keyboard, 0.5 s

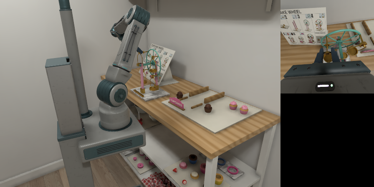R -17 301 1452, 62 71 34, 47 1 -88, 25. Base. Camera 1464, -2 39 92, 100 5 0

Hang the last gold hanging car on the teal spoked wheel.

> d11 f4 w5 k1 x25
